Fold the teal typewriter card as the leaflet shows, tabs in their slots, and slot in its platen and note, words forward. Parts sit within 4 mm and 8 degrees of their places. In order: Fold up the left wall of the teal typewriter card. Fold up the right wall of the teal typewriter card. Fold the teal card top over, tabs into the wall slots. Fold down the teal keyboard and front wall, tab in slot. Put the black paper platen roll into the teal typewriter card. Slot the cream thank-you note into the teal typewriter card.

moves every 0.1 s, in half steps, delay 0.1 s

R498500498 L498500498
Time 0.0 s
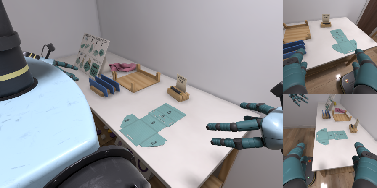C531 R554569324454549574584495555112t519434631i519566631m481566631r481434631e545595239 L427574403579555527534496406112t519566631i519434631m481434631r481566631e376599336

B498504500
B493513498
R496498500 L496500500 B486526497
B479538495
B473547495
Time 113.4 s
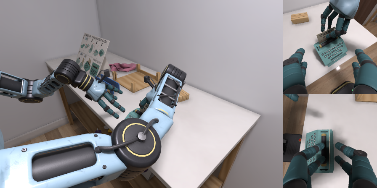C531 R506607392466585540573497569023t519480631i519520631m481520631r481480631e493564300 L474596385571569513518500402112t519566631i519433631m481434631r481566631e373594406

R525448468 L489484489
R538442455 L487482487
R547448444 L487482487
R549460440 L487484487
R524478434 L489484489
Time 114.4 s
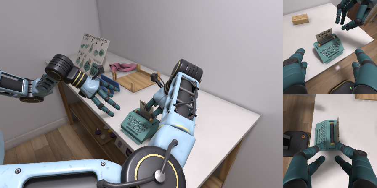C531 R510598373467585540573496568023t519480631i519520631m481520631r481480631e500564281 L470590381572569513518500402112t519566631i519433631m481434631r481566631e375594406

R444568521
R458562528
R474550522
R483538514
R490528505
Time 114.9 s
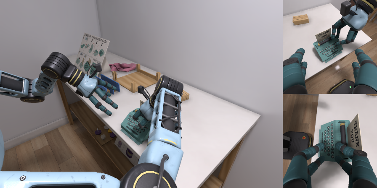C531 R499612376466585539573497569023t519480631i519520631m481520631r481480631e498572281 L469589380571569513518500402112t519566631i519433631m481434631r481566631e375593406

R494518501
R496512500
hold
hold
R498508498
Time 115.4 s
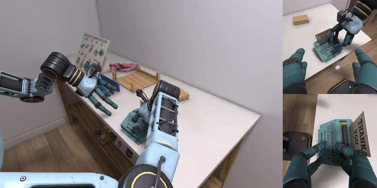C531 R499614377467585540573496569023t519480631i519520631m481519630r481480631e498573281 L469588380571569513518500402112t519566631i519433631m481434631r481566631e375593406

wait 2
R498494496m500501502
R501478492
R510456481
R523436470t500494500i500506500m500506500r500494500
R539426468t500482500i500518499m500517499r500482500
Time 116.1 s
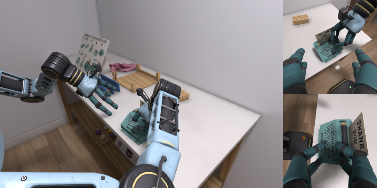C531 R500610375466585540573497569023t519480631i519520631m481520632r481480631e499571279 L469589380571569513518500402112t519566631i519433631m481434631r481566631e375593406

R554422475t500471500i500529500m500528499r500471500
R564426492t500473500i500527500m500527500r500472500e512450523
R571428510m500519499e506448544
R573432528i500509499r500491499e498444566
R567438536e491442579
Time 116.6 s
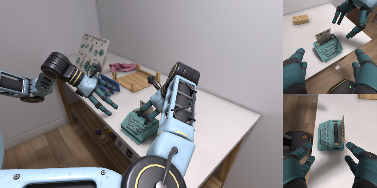C531 R512595373466585540572497569085t519448631i519550632m481550632r481450632e501562283 L469589380571569513518500402112t519566631i519433631m481434631r481566631e375593406

R545456528e491454563
R523476516e493472537
Re495492514
hold
hold
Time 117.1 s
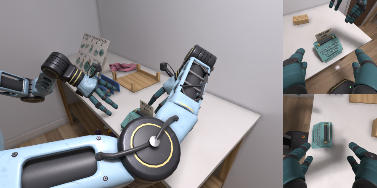C531 R519589377465585539572498569088t519447631i519552631m481552631r481448631e499556291 L469589380571569513518500402112t519566631i519433631m481434631r481566631e375593406

hold
hold
hold
hold
hold
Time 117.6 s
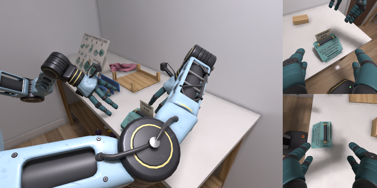C531 R520589377466585540573497569088t519447631i519552631m481552631r481448631e499556291 L469589380571569513518500402112t519566631i519433631m481434631r481566631e375593406

hold
hold
hold
hold
hold
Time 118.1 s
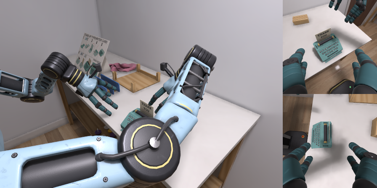C531 R520589377466585540573497569088t519447631i519552631m481552631r481448631e499556291 L469589380571569513518500402112t519566631i519433631m481434631r481566631e375593406

done
